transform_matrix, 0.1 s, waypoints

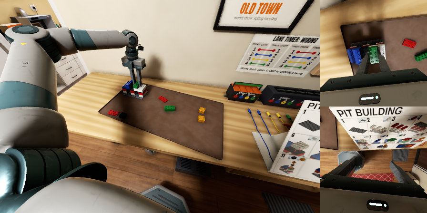R 414 -437 254, 0 0 -100, 0 -100 0, 128. L 630 411 98, 1 1 -100, 5 -100 0, 30. Base. Head 23 46. Camera 127 31 499, 64 27 -71, 39 -92 0
right matrix: 1.000 0.000 -0.001 0.414 0.000 -1.000 0.002 -0.437 -0.001 -0.002 -1.000 0.254; gripper: 0.128
left matrix: 0.999 0.053 0.008 0.630 0.053 -0.999 0.005 0.411 0.008 -0.005 -1.000 0.098; gripper: 0.030
base: 0.000 0.000 0.000
head: 0.403 0.794

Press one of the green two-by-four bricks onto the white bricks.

right matrix: 1.000 0.000 -0.001 0.415 0.000 -1.000 0.001 -0.436 -0.001 -0.001 -1.000 0.253
left matrix: 0.999 0.053 0.003 0.629 0.053 -0.999 0.004 0.411 0.003 -0.004 -1.000 0.081; gripper: 0.000
head: 0.396 0.796
